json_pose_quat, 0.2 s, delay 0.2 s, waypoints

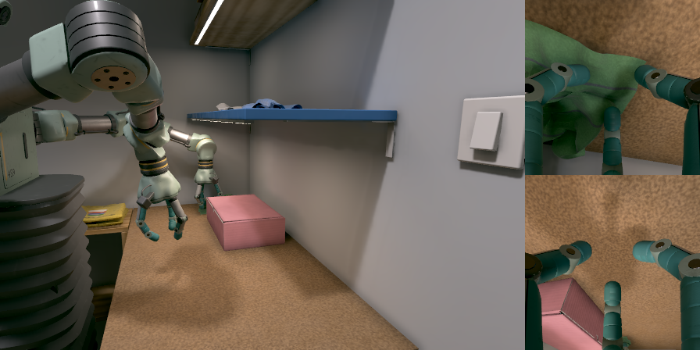R 423 -95 119, 15 13 -98, -64 76 0, 44, tips 0 -30 147, 26 15 147, -26 15 147. L 592 441 36, 1 0 -100, -70 -71 0, 47, tips 0 31 147, 28 -16 147, -27 -16 147. Base. Camera 406 -870 385, 30 94 -17, 95 -31 1
{"right": {"position": [0.423, -0.095, 0.119], "rotation": [0.091, -0.341, 0.935, 0.034], "gripper": 0.044, "thumb": [0.000, -0.030, 0.147], "index": [0.026, 0.015, 0.147], "middle": [-0.026, 0.015, 0.147]}, "left": {"position": [0.592, 0.441, 0.036], "rotation": [0.001, -0.925, 0.380, -0.002], "gripper": 0.047, "thumb": [0.000, 0.031, 0.147], "index": [0.028, -0.016, 0.147], "middle": [-0.027, -0.016, 0.147]}, "base": [0.000, 0.000, 0.000]}

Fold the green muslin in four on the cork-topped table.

{"right": {"rotation": [0.092, -0.342, 0.934, 0.033], "thumb": [0.000, -0.031, 0.147], "middle": [-0.027, 0.015, 0.147]}, "left": {"position": [0.591, 0.443, 0.029], "rotation": [0.052, -0.923, 0.380, -0.023], "thumb": [0.000, 0.032, 0.147]}}
